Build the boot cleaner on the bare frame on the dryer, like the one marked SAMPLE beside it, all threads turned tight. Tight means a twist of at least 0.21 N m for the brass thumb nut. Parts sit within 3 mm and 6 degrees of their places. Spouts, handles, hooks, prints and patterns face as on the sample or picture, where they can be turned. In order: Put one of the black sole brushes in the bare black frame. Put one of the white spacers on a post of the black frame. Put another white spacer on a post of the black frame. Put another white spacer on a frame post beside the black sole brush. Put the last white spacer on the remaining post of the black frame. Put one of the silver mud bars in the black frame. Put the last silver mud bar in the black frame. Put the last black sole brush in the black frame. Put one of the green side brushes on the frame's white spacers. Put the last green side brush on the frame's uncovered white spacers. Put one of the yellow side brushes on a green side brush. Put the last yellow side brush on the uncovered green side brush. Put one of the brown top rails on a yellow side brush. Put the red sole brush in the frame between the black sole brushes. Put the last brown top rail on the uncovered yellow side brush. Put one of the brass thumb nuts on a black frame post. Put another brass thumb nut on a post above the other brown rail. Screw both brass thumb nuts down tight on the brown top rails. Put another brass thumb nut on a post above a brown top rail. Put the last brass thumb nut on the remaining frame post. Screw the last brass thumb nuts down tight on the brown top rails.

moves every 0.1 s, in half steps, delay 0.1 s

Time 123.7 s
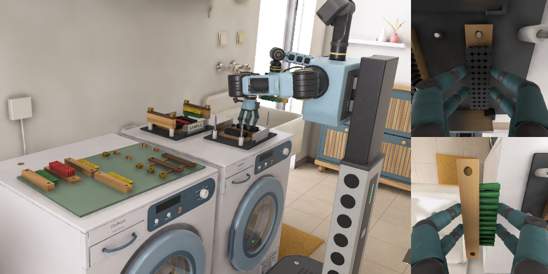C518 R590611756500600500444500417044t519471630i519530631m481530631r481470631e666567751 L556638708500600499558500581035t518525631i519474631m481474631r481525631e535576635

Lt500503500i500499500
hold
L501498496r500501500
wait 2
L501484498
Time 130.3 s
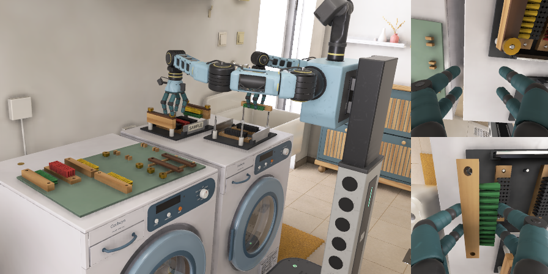C518 R564614720500600500443500418044t519471630i519530631m481530631r481470631e637570743 L470612661500600500555500584056t518536631i519464631m481464631r481536631e515563599

R501504496
R501508496
R503514497
R503520497
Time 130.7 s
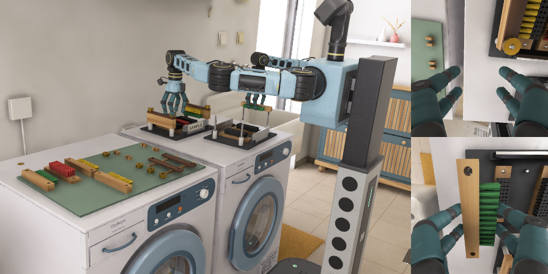C518 R564615720500600500444500417044t519471630i519530631m481530631r481470631e637571742 L470612661500600500555500584056t518536631i519464631m481464631r481536631e515563599

R504524499
R502526499
R502522499
R502518499
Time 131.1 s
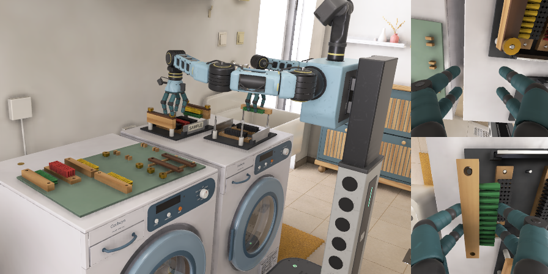C518 R564619720500600500444500417044t519471630i519530631m481530631r481470631e637573742 L470612661500600500555500584056t518536631i519464631m481464631r481536631e515563599

hold
hold
hold
hold
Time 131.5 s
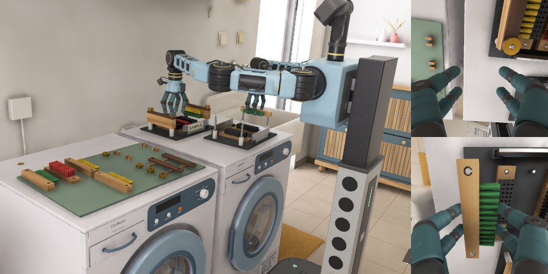C518 R564621720500600500444500417044t519471630i519530631m481530631r481470631e637573742 L470612661500600500555500584056t518536631i519464631m481464631r481536631e515563599

R501504498
R501512498
R501526498
R502538499
R502548499
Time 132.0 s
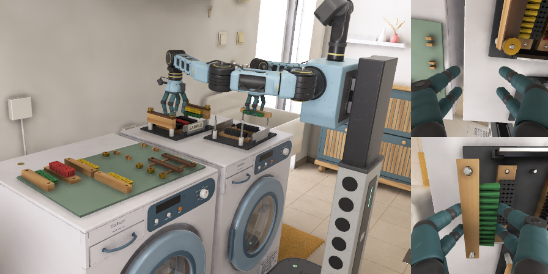C518 R564624720500600500444500417044t519471630i519530631m481530631r481470631e637575742 L470612661500600500555500584056t518536631i519464631m481464631r481536631e515563599

R502550499
R501542498
R501528498t500514497i500474492m500474492r500525492
R502516499t500505499i500491498m500491498r500509498
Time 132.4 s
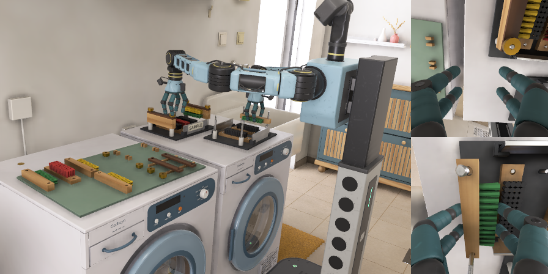C518 R564632720500600500444500417044t519471630i519530631m481530631r481470631e638577742 L470612661500600500555500584056t518536631i519464631m481464631r481536631e515563599

Rt500499500i500501500m500501500r500499500
Rt500497500i500503500m500503500r500497500
Rt500495500i500505500m500505500r500495500
Rt500495500i500505500m500505500r500495500
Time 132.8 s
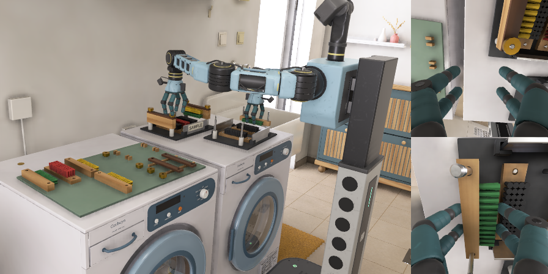C518 R564633720500600500444500417049t519468631i519533631m481533631r481468631e638578742 L470612661500600500555500584056t518536631i519464631m481464631r481536631e515563599

Ri500503500
Rm500502500
Rr500499500
hold
hold
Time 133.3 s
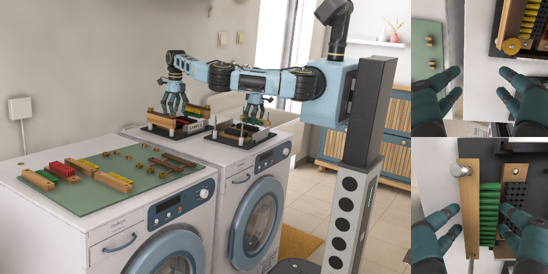C518 R564633720500600500444500417057t519464631i519536631m481537631r481464631e638578742 L470612661500600500555500584056t518536631i519464631m481464631r481536631e515563599

R501486498
R501470498
R501440498
R501418498i500501500
R495406489
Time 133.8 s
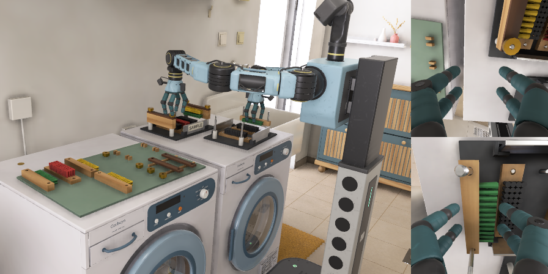C518 R564626720500600500444500417057t519464631i519536631m481537631r481464631e637575742 L470612661500600500555500584056t518536631i519464631m481464631r481536631e515563599

R487408477
R467428451
R448452428500498500500
R432476407
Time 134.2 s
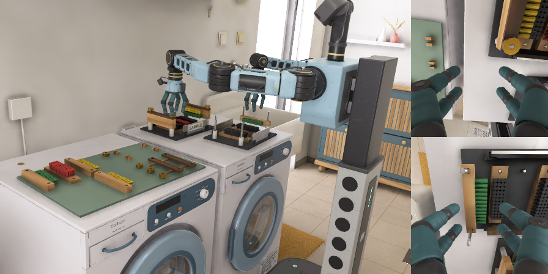C518 R561614715500600500444500417057t519464631i519537631m481537631r481464631e631571740 L471612661500600500555500584056t518536631i519464631m481464631r481536631e515563599

R424490395500498500500
R423496391500498500500
R422498389 L504498499
R420498390501498502500
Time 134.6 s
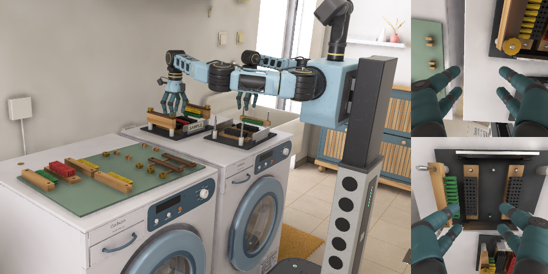C518 R549612699501600500445501416057t519464631i519537631m481537631r481464631e614570732 L470612661500600500555500584056t518536631i519464631m481464631r481536631e515563599

R421500392
R423500393499498502500
R427500396499498502500
R440500415 L504498501
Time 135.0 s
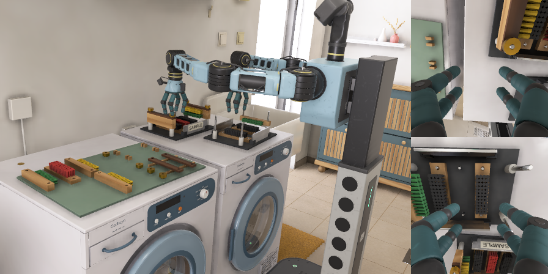C518 R536612682501600500446501416057t519464631i519537631m481537631r481464631e600568717 L470612661500600500555500584056t518536631i519464631m481464631r481536631e515563599

R457500437
R477500465 L504498501
hold
R499498496501498502500
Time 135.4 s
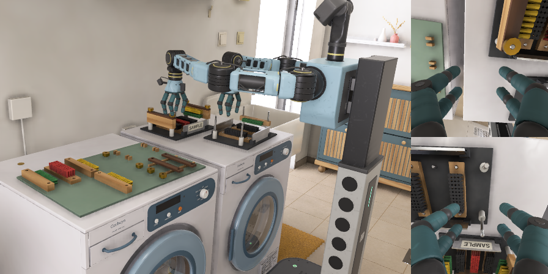C518 R529612672501600500446501416057t519464631i519537631m481537631r481464631e594567709 L470612661500600500555500584056t518536631i519464631m481464631r481536631e515563599

hold
hold
hold
B500501500
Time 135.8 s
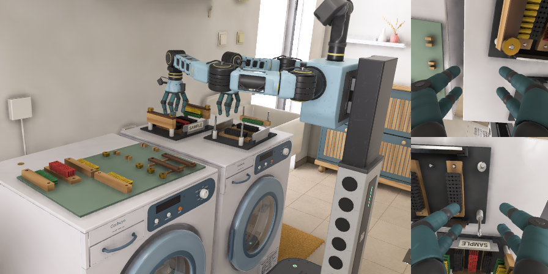C518 R528612671501600500447501415057t519464631i519537631m481537631r481464631e594567709 L470612661500600500555500584056t518536631i519464631m481464631r481536631e515563599

B500505500
B499510499
B499516498
B498522497
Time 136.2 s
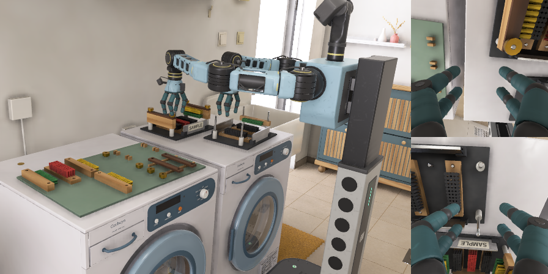C518 R527612669500600500447500415057t519464631i519537631m481537631r481464631e593567706 L469612659500600500555500583056t518536631i519464631m481464631r481536631e513563596

B498528497
B497532497
B497537497
R502500499 B497542496
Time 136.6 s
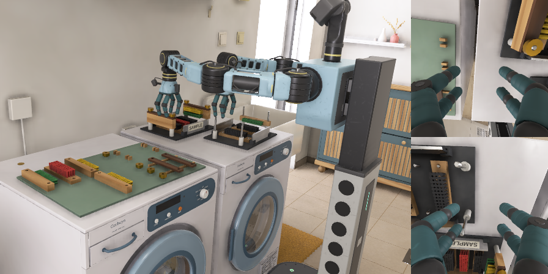C518 R521612660500600500446500416057t519464631i519537631m481537631r481464631e586567696 L463612651500600500556500583056t518536631i519464631m481464631r481536631e506563587

B497546495
B497550494
B496554494
B496558494
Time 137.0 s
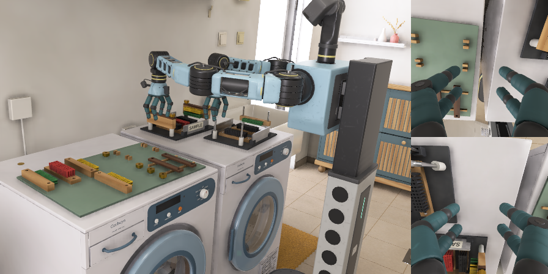C518 R511612646500600500445500417057t519464631i519537631m481537631r481464631e576567679 L453612637500600500557500582056t518536631i519464631m481464631r481536631e494563572

B495560494
B495563493
B495565493
B496567493
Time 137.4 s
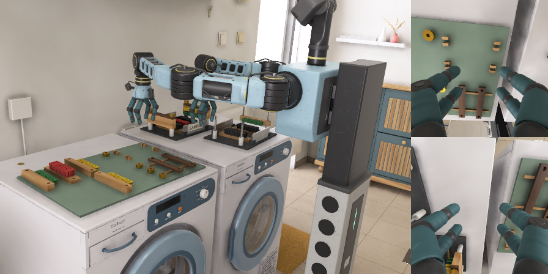C518 R495612625500600500443500418057t519464631i519537631m481537631r481464631e563567659 L437612617500600500559500581056t518536631i519464631m481464631r481536631e479563553

B496568493
B495569493
B495569492
B495569492
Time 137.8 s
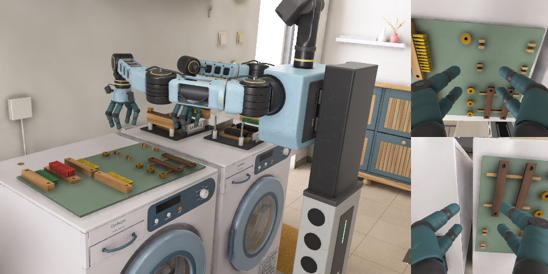C518 R479612604501600500442501419057t519464631i519537631m481537631r481464631e548567637 L421612598500600500560500580056t518536631i519464631m481464631r481536631e462563533

B495568493
B495567493
B495565493
B496564493
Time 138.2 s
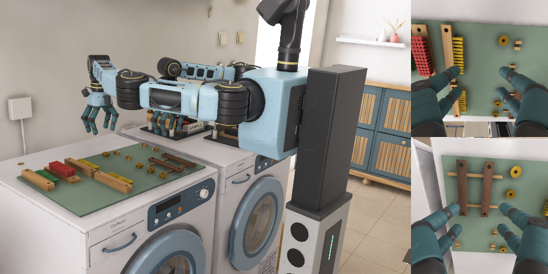C518 R463612584500600500440501420057t519464631i519537631m481537631r481464631e533567616 L405612579500600500562500578056t518536631i519464631m481464631r481536631e444563513

B496561494
B496558494
B496555494
B496551495
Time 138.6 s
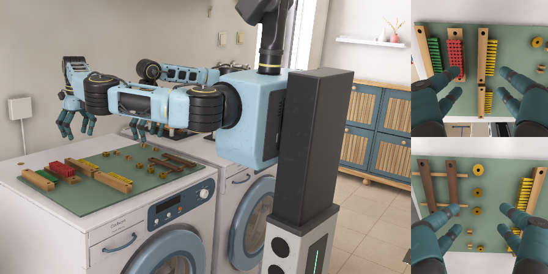C518 R451612569501600500439501421057t519464631i519537631m481537631r481464631e519567597 L392612565500600500563500577056t518536631i519464631m481464631r481536631e429563496

B496547495
B497543496
B497538496
B498533496
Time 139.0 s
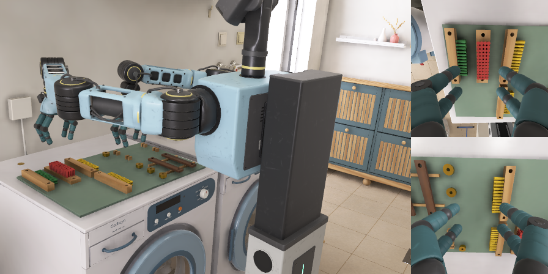C518 R439612555500600500438501422057t519464631i519537631m481537631r481464631e508567584 L381612552500600500564500577056t518536631i519464631m481464631r481536631e417563484

B498528497
B498523497
B498517498
B499512499
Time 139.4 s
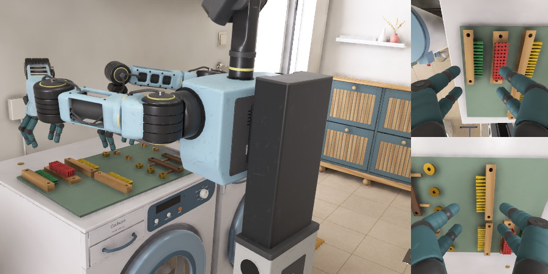C518 R432612547501600500437501423057t519464631i519537631m481537631r481464631e503567576 L374612544500600500565500576056t518536631i519464631m481464631r481536631e411563477

B500506500
hold
hold
hold
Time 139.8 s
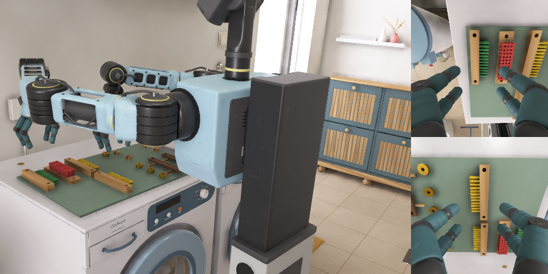C518 R431612546501600500437501423057t519464631i519537631m481537631r481464631e502567575 L373612543500600500565500576056t518536631i519464631m481464631r481536631e410563476

hold
hold
hold
hold
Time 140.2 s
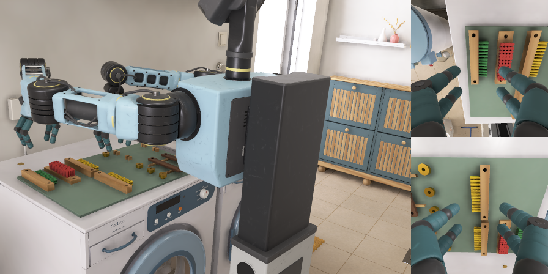C518 R431612546501600500437501423057t519464631i519537631m481537631r481464631e502567575 L373612543500600500565500576056t518536631i519464631m481464631r481536631e409563476

hold
R506514498 L507512496
R508532498 L509532493
R507562496 L509562493
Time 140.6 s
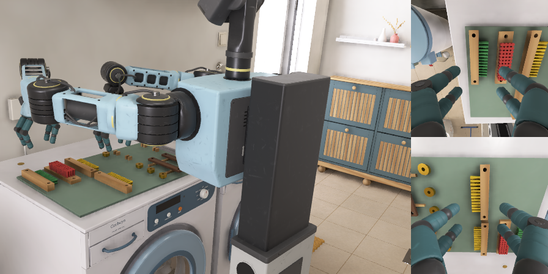C518 R432614546500600500437501423057t519464631i519537631m481537631r481464631e502568575 L373614543500600500565500576056t518536631i519464631m481464631r481536631e409564475

R506582498 L505582496
R504584501 L504582499
R504568501 L504566499
R504542501 L504540499
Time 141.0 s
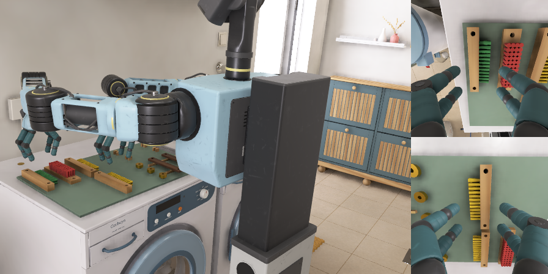C518 R432627546501600500437501423057t519464631i519537631m481537631r481464631e503574575 L373627543500600500565500576056t518536631i519464631m481464631r481536631e409570475

hold
hold
hold
hold
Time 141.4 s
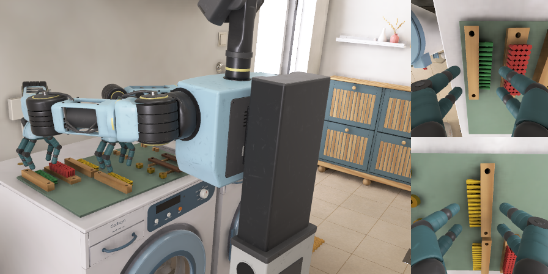C518 R432629546500600500437501423057t519464631i519537631m481537631r481464631e503575575 L373629543500600500565500576056t518536631i519464631m481464631r481536631e409571475

hold
hold
R504498501
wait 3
R502504499500498500500 L502504499
R501514498 L502514499
R501530498 L502530499
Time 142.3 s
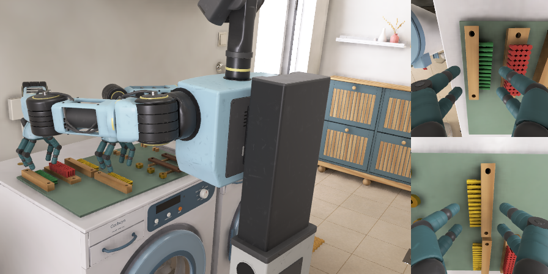C518 R432630546501600500437501422057t519464631i519537631m481537631r481464631e503575575 L373630543500600500565500576056t518536631i519464631m481464631r481536631e409571475

R502544499 L504544499500498500500
R504554499 L504554499
R504558499 L504554499
R504548499 L504544499
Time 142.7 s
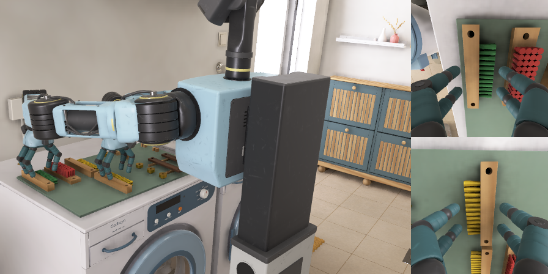C518 R432638546501600500437501422057t519464631i519537631m481537631r481464631e503579574 L373638543501600500564500576056t518536631i519464631m481464631r481536631e410574476

R504534499 L502528499
R504518499 L504514499
hold
R502502499 L504500499
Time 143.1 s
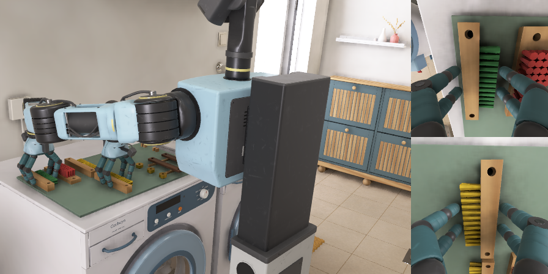C518 R432642546501600500437501422057t519464631i519537631m481537631r481464631e503581574 L373642543501600500564500576056t518536631i519464631m481464631r481536631e411576476

Rt500505500i500495500m500495500r500505500 Lt500495500i500505500m500505500r500495500
hold
Rt500505500i500495500m500495500r500505500 Lt500495500i500505500r500495500
Rt500505500i500495500m500495500r500505500 Lt500495500i500505500m500505500r500495500
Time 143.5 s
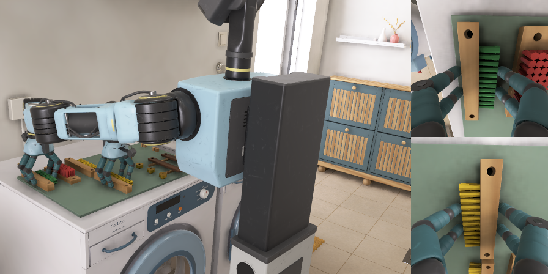C518 R432643546501600500437501422048t519469631i519533631m481532631r481468631e503581574 L373642543501600500564500576047t518531631i519468631m481468631r481532631e411576476

Ri500495500m500495500r500505500 Lt500497499i500505499r500495499
Ri500494499m500494499r500506499 Lt500489497i500518496m500518496r500482496
Rt500511498i500481496m500482496r500518496 Lt500481494i500530490m500530490r500471490
Rt500519494i500469490m500470490r500530490 Lt500478494i500534488m500534488r500467488
Rt500522493i500467488m500467488r500533488 Lt500479494m500533488
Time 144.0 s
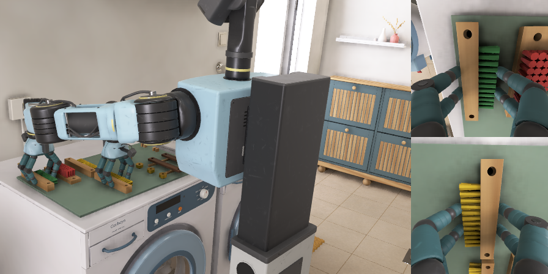C518 R432643546501600500437501422044t519470631i519531631m481531631r481470631e503581574 L373642543501600500564500576044t518529630i519469631m481469631r481529631e411576476

Lt500480494
Rt500520494i500467488
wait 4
L504496499
hold
hold
R504484501 L504482501
R504466501 L504466501
R504436501499500502500 L504436499
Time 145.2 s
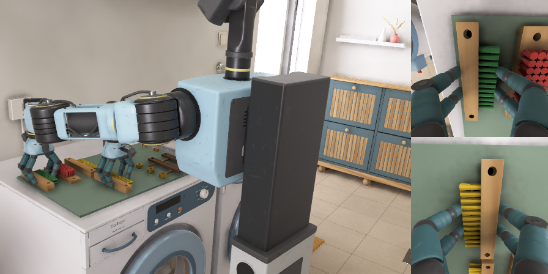C518 R432641546501600500437501422044t519471630i519531631m481530631r481471631e503580574 L373640543501600500564500576044t518529630i519470631m481470631r481529631e410575476

R505412503499498502500 L508412498
R516394512499494502500 L521392502
R531388527500486500500 L541386507
R551392548500476500500 L570390513500502500500
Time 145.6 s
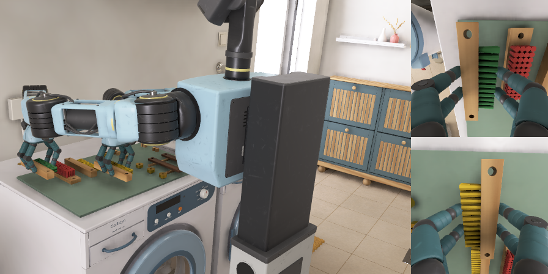C518 R433626547499600500440499420044t519471630i519531631m481530631r481471631e505574578 L375625543500600500564500577044t518529630i519470631m481470631r481529631e409569474

R567404568500468500500 L594402517
R585428586500460500500 L616426521
R594450596500454500500 L629450523
R600474600501452498500 L636474525498502499500
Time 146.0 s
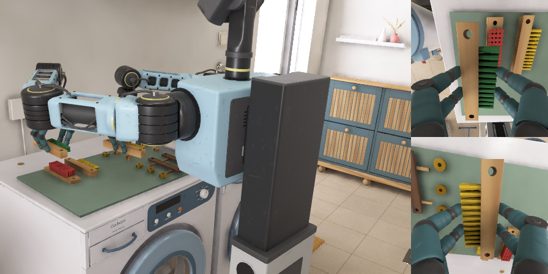C518 R443614557499600500454499411044t519471630i519531631m481530631r481471631e516569590 L389613546500600501565500576044t518529630i519470631m481470631r481529631e408565471

R600488602501450498500 L641488526
R602496602501450498500 L641496526499502498500
R602498602499450498500 L643498526499502498500
R602500602499450498500 L643500526
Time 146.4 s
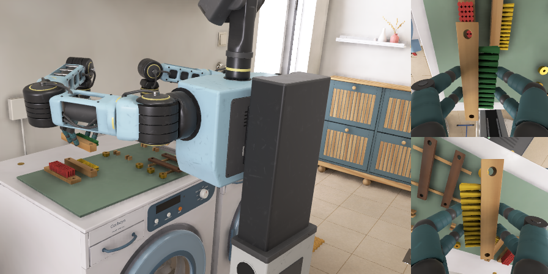C518 R460611576499600500483499401044t519471630i519531631m481530631r481471631e533569599 L413610551500600500566500575044t518529630i519470631m481470631r481529631e409565475

R602500602499450498500 L643500526499502498500
R602502602501450498500 L638500525
R597500597501452498500 L631500523
R581500579501460498500 L609500519499502498500
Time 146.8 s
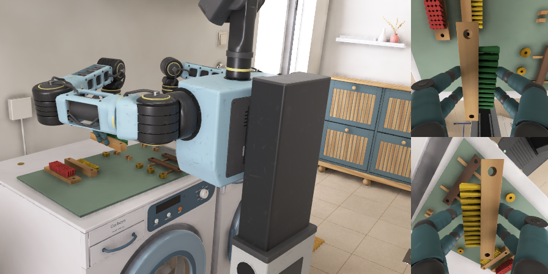C518 R476611592499600499511499401044t519471630i519531631m481530631r481471631e552569604 L435610555500600500566500575044t518529630i519470631m481470631r481529631e412565483

R560500558499468498500 L582500512
R534500532500460500500 L547500505
R515498515502444499500
R503498503502418499500 L506498498
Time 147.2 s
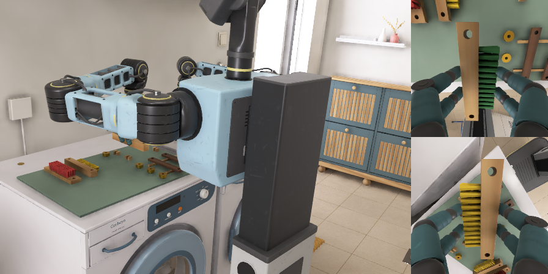C518 R484611600499600499529499404044t519471630i519531631m481530631r481471631e560569604 L446611557500600499567500574044t518529630i519470631m481470631r481529631e415565488

R501498498502396499500 L501498498
R501498496500382500500
R501498496500376500500
R501498498500376500500
